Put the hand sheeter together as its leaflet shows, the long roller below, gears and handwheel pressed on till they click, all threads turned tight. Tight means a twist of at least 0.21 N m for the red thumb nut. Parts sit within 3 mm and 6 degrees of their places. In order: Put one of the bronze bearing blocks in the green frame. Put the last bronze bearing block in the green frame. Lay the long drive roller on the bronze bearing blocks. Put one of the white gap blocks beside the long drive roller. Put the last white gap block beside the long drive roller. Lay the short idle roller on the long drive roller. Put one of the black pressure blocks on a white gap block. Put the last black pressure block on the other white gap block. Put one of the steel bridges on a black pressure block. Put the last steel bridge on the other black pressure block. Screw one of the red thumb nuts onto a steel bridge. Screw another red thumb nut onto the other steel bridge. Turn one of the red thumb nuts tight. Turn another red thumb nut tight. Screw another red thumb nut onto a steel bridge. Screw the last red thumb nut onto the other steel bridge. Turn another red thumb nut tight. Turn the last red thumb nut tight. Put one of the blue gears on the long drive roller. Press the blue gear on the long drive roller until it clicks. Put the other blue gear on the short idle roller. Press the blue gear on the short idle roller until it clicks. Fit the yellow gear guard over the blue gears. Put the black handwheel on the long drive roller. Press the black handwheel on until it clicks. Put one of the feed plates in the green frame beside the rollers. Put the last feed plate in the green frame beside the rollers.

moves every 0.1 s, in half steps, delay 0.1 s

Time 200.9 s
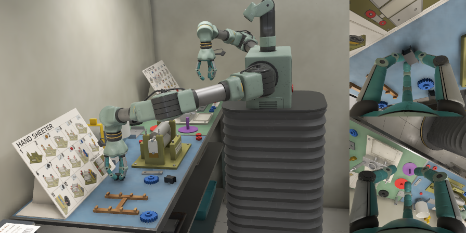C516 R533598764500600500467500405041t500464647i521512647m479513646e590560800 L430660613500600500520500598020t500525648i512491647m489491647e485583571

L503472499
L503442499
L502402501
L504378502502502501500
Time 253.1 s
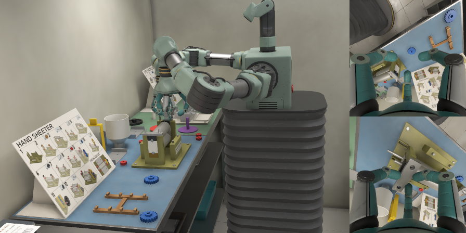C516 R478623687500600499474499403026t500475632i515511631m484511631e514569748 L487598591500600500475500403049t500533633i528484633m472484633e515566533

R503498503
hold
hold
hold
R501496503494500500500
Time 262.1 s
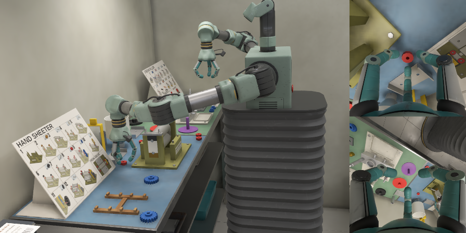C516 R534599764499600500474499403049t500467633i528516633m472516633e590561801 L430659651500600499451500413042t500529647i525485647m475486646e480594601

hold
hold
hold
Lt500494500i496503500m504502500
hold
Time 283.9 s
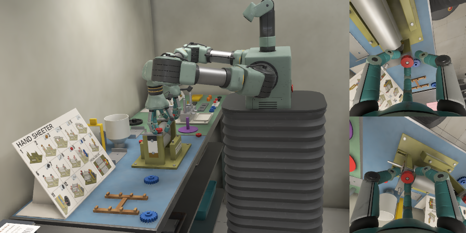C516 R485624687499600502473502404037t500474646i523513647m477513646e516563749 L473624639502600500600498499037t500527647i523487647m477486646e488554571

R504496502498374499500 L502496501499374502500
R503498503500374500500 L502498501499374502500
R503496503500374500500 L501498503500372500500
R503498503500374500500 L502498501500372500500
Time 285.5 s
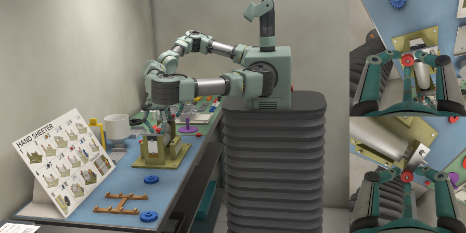C516 R485624687501600499516501599037t500474646i523513647m477513646e518549748 L472624639500600500401500490037t500527647i523487647m477486646e486569570

R504496502500374500500 L504498502500374500500
R502496501499374502500 L504498502500374500500
R504498502499374502500 L504498502500374500500
R504498502499374502500 L504496502498374499500
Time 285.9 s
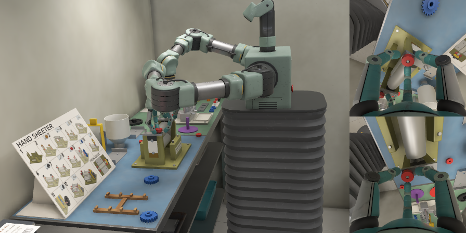C516 R485623687501600500439501579037t500474646i523513647m477513646e519546746 L472624638500600500440500420037t500527647i523487647m477486646e485574570

R504498502500372500500 L503496503498374499500
R504496502500372500500 L503496503500374500500
R504496502500374500500 L503498503499374502500
R504496502499402502500 L502498501499402502500
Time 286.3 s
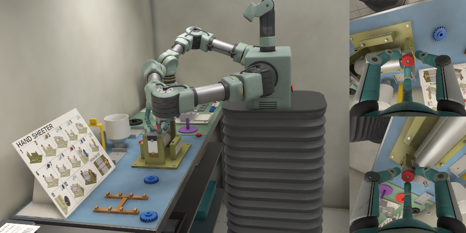C516 R485623687500600500400500509037t500474646i523513647m477513646e519545746 L472624639501600500516500401037t500527647i523487647m477486646e485580572

R502498501499446502500 L502498501500444500500
hold
hold
R504498502500500500500
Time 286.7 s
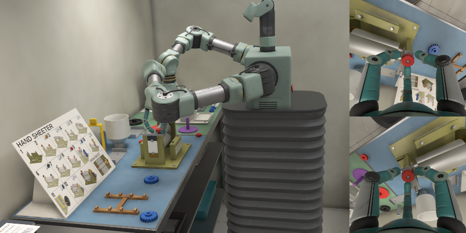C516 R485623687500600500406500466037t500474646i523513647m477513646e519544746 L472624639501600500558500418037t500527647i523487647m477486646e485583572

Ri499499500 Lt500499500i499500500m499500501
Rt500508500i496497500m507496500 L504494502t500495500i492505500m507505501
R504496502503500499500t500510500m509495500 L504490502499500502500i494504500m509506500
Rt500504500i496498500m504498500 L504490502t500495500m505503500
Rt500501500i495498500m504498500 L504494502499502502500t500495500i496502500
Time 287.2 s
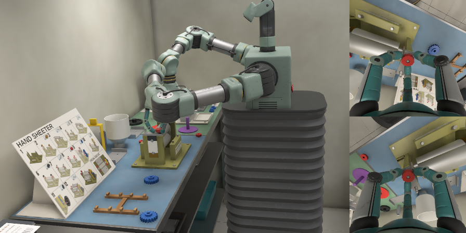C516 R485623687500600500406500466027t500480646i520511647m482510646e519544746 L472623639500600500558500418027t500523647i518490647m481489647e485583572

R503498499500530500500t500502499i498499499m502499499 L504496500500530500500t500499500i498501500m503502499
R503498499499574502500t500507497i492496496m508495496 L504496502500574500500t500496498i494503497m509505496
R504498502499612502500t500510496i488494494m512493494 L502496501500612500500t500493496i490507494m513507493
R504498502499626502500 L504496502500628500500t500491496i488508493m515507493
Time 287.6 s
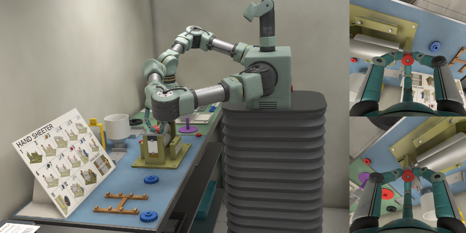C516 R485623687500600501401501484024t500481646i518510646m483510646e519544745 L472623639500600500541500409024t500520647i517490647m482490648e485581572

R504498502500630500500t500510496m512493494 L504496502500630500500t500491496m515507493
R502496501500632500500t500511495i486494493m513492493 L504496502500630500500t500490496i487509493m516508492
R502496501500632500500t500512495i485493493m514490492 L502496501500630500500t500489495i485509492m518508491
R502498501501632503500i484493492m515490491 L504496502500630500500t500488494i485510491
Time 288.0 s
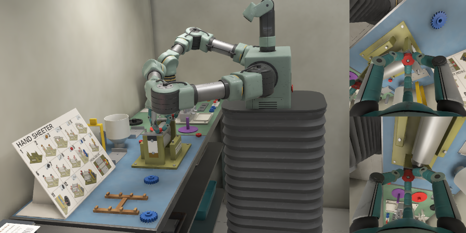C516 R485623687501600500421500562022t500482646i518509646m484510646e519546746 L472623639500600500461500408022t500520646i516491646m483491647e485575571

R504498502501630503500t500513494 L504496502500630500500
R504496502501630503500 L504496502500632500500m518509491
R503496503500630500500 L502494501500632500500
R503496503500632500500 L504494502500632500500
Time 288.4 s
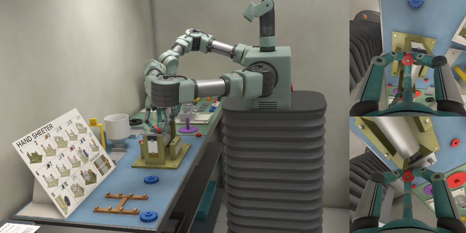C516 R485623687500600501493499600022t500482646i517510646m484509646e518547746 L472623639500600500405500468022t500519646i516491646m484491647e486569570

R503498503500632500500 L504496502500630500500
R503498503501632503500 L504496502499630502500
R503498503501632503500 L504496502499630502500
R503496503502632501500 L504494502500632500500
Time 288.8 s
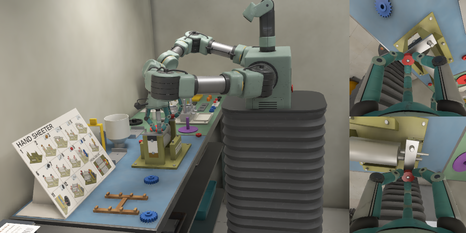C516 R485623687500600500570500571022t500482646i517510646m484509646e518550747 L472623638500600500413500549022t500520646i516491646m484491647e486564570

R503496503500630500500 L504494502500632500500
R505498504500630500500 L504496502500630500500
R505498504500630500500 L503496503500630500500
R506498502500632500500 L503496503500630500500
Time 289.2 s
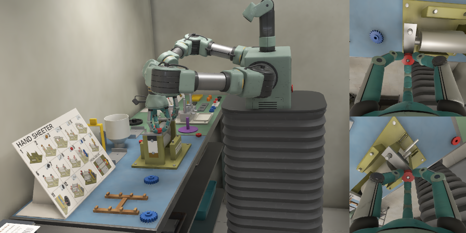C516 R485623687500600500600500496022t500482646i517510646m484509646e517553748 L472623638500600500479500598022t500520646i517492646m484491647e487560570

R506498502500632500500 L504494502500632500500
R506496502502632501500 L504496502500632500500
R506498502502630501500 L504496502500632500500
R506498502500630500500i486493493m516490491 L504496502500630500500
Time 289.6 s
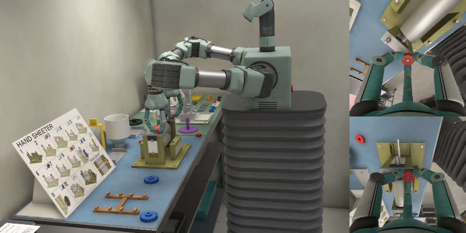C516 R485624687500600500563500422022t500482646i517510646m484509646e517557749 L472623638500600500559500581022t500519646i517491646m484491647e488556570

R506496502500630500500 L506494502500630500500t500489495i483509491m516509490
R506498502500632500500 L506496502500630500500
R504498500500632500500 L506496502500632500500
R504498500499630502500 L504496502500632500500
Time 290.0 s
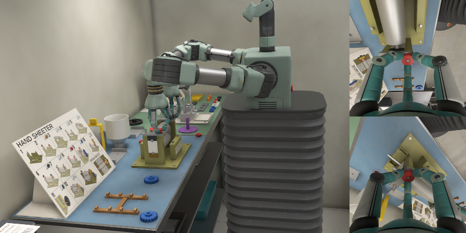C516 R485624687500600501484501401022t500482646i517510646m484509646e516561750 L472624639500600500599500511022t500519646i516491646m484491647e488553571

R504496500499602502500 L504494502500602500500
R504496502500556500500 L504494502498556499500
R504496502500520500500
hold
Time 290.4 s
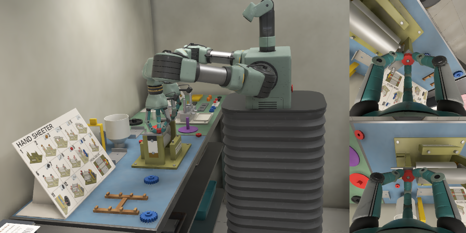C516 R485624687500600500427500431022t500482646i517510646m484509646e516565750 L472624639500600500585500448022t500519646i516491646m483491647e489550572

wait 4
R504496500
hold
hold
Rt500509496i490494495m512492494 Lt500492497i489507494m513506494
Rt500503499i497498499m503498499 Lt500498499i497502498m504502498
Rt500499500i501500500m499500500 Lt500501500i501500500m499500500
Rt500498500i502501500m498501500 Lt500502500i502499500m498499500
Rt500497500i503502500m498501500 Lt500503500i502498500m498499500
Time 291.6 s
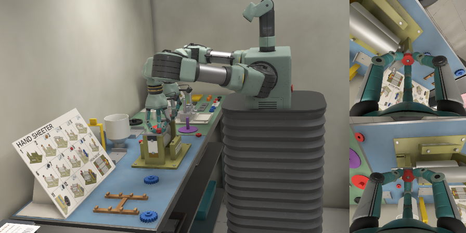C516 R485623687500600500426500432024t500481646i518511646m482510647e516565750 L472623639500600499585499447024t500520646i517490646m482490647e488550572

R504496502t500495500i504502500m497502500 Lt500504500i504498500m496498500
Rt500495500m496503499 Li504497500m496497499
Rt500496500m497502500 Lt500503500
Li502499500
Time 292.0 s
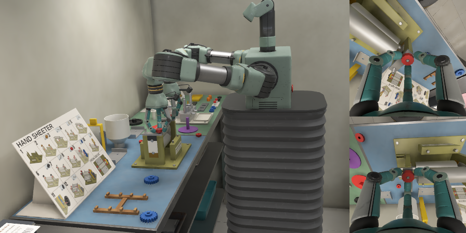C516 R485623687500600500426500432033t500476646i521513646m479512646e516565750 L472623639500600500585500447033t500524646i521488647m479488647e489550572

hold
Ri501500500
hold
R504498502500490500500 L504498502502490501500
R504498502500450500500 L504498502501450503500
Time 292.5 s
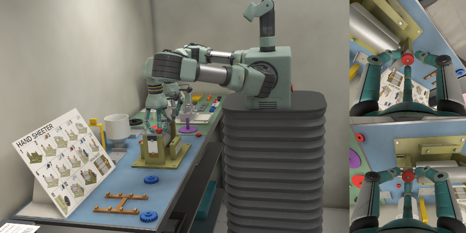C516 R485623687500600500427500432036t500474646i523513646m477513647e516565750 L472623639500600499585499447037t500526646i523487647m477487646e488550572

R502498501500406500500 L504498500499406502500
R502498501500378500500 L504496500500380500500
R502498501500370500500 L502496501500372500500
R504498502500370500500 L502498501500370500500
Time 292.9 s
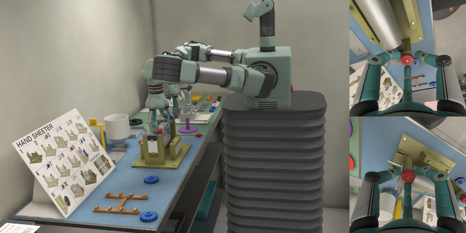C516 R485623687500600500477500403037t500474646i523513646m477513647e516562750 L472623639500600500600500502037t500526646i523487647m477487646e488552571

R504498500501370498500 L502498501500368500500
R504496502500370500500 L504498502500370500500
R504498502500370500500 L504498502499370502500
R504498502498370499500 L504496502499370502500
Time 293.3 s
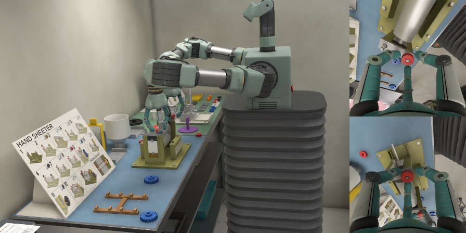C516 R485623687500600501557500418037t500474646i523513646m477513647e517557749 L472623639500600500565500576037t500526646i523487647m477487646e488555571

R504498502499370497500 L504496502501370503500
R502496501500370500500 L504498502502370501500
R502496501500370500500 L502498501500370500500
R504498502500370500500 L502498501500370500500
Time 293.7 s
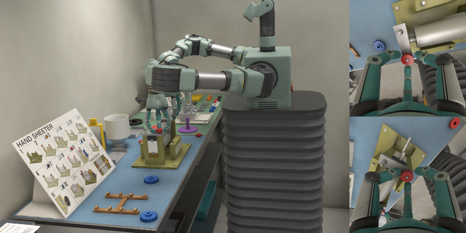C516 R485623687500600500599500487037t500474646i523513646m477513647e517553748 L472623639500600500487500599037t500526646i523487647m477487646e487559570

R502498501500370500500 L502498501500370500500
R504498502498370499500 L504498502500370500500
R504496502498370499500 L504496502500368500500
R504496502500370500500 L504496502499368502500
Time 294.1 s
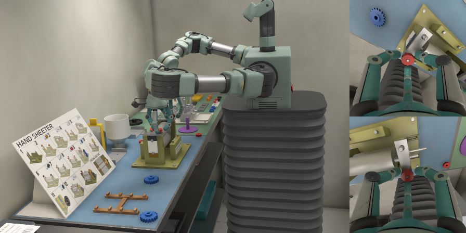C516 R485623687500600500576499565037t500474646i523513646m477513647e518550747 L472623639500600500418500557037t500526646i523487647m477487646e486564570

R502498501500370500500 L504498502499370502500
R502498501500368500500 L504498502500370500500
R502498501498370499500 L502498501500370500500
R504496502498370499500 L502498501500370500500
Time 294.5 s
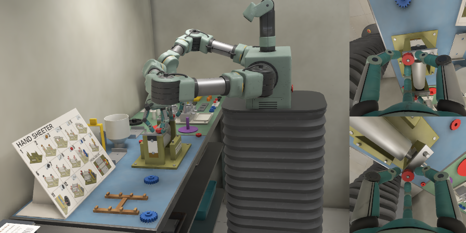C516 R485623687500600501503499600037t500474646i523513646m477513647e518548746 L472623639500600500403500476037t500526646i523487647m477487646e486568570

R504498502500370500500 L502498501500370500500
R504498502500370500500 L504496502500370500500
R504498502500370500500 L504496502500370500500
R502496501498370499500 L504496502500370500500
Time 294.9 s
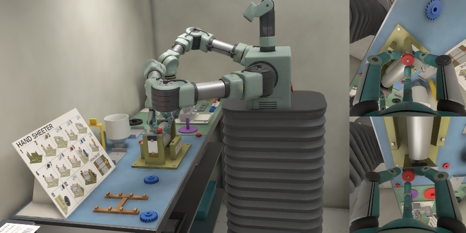C516 R485623687500600501428500569037t500474646i523513646m477513647e519546746 L472623638500600500453500412037t500526646i523487647m477487646e485574570

R502496501500368500500 L503498503499370502500
R504498502500370500500 L504498502499370502500
R504498502500380500500 L504498502500380500500
R504498502500420500500 L504498502500422500500
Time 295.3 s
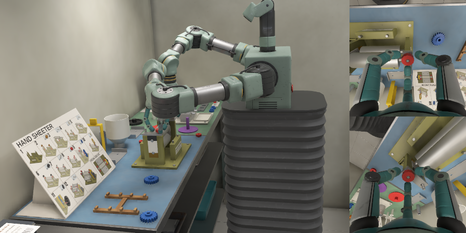C516 R485623687500600500400500493037t500474646i523513646m477513647e519544745 L472623638500600500533500406037t500526646i523487647m477487646e485579571

L502498501500464500500
hold
hold
L504496502
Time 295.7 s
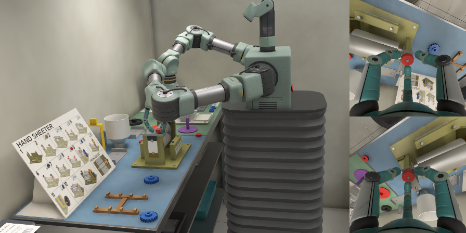C516 R485623687500600500405500468037t500474646i523513646m477513647e519543745 L472623638500600500556500417037t500526646i523487647m477487646e485582572

hold
hold
hold
L503496503
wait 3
R501498503t500504500i496498500m505497500 Lt500496500i496502500m503502500
R499498502498500499500i491495500 L503498499t500490500m509505500
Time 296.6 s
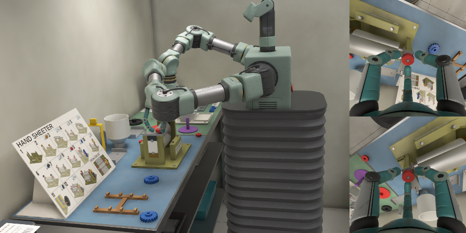C516 R485623687500600500405500468036t500474646i523513646m477513647e519543745 L472623639500600500556500417036t500526646i523487647m477487646e485582572

Rt500504500i496498500m505497500 Li496502500
R502498501500506500500t500504500i496498500m505497500 L504498502500508500500t500496500i496503500m504502500
R504500502500546500500t500504500i500501500 L504498502500546500500t500502500i496503500m499500500
R503500503500590500500t500502501m501500500 L503498503500590500500t500499499i499501499m502502499
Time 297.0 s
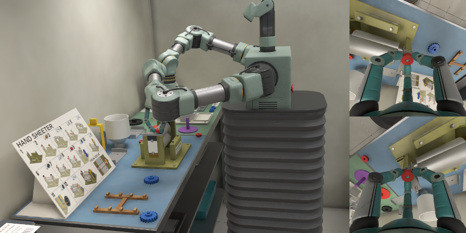C516 R485623687500600500404500471025t500479647i518510647m483510647e519544745 L472623638500600500553500415025t500519647i518489647m482489647e485581572

R503500503500620500500t500504498i493496497m506496496 L502498501500620500500t500493498i494503497m510505496
R502498501500628500500t500508496i486492493m512491493 L502498501500628500500t500488495i490507494m515507493
R502498501500630500500t500512494i481490490m516489491 L504498502500630500500t500488495i489508494m516507493
R504496502500630500500t500512494 L504498502500630500500t500487494i488509493m516508492
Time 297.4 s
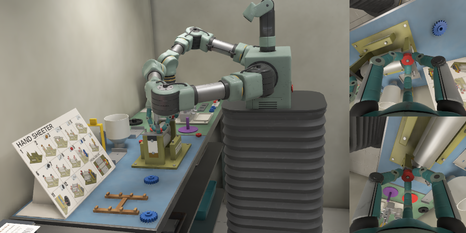C516 R485624687501600500410501543022t500480646i517509646m484509646e519545746 L472623638500600500481500402022t500518646i517490646m483491646e485577571

R504496502500630500500i484492491 L504498502500630500500t500486494i486509492m517509491
R504496502502630501500 L504496502500630500500
R504496502502630501500 L506496502500630500500
R504496502502630501500 L506496502500630500500t500487494
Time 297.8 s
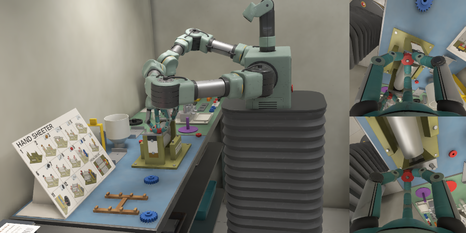C516 R485624687501600500472500596022t500480646i516509646m484509646e519547746 L472623638500600500415500448022t500518646i517490646m483491646e486571570

R504496502499630502500 L506498502500630500500
R502496501499630502500 L506496502500630500500
R502496501500632500500 L506496502500630500500
R502496501500632500500 L504498502500630500500
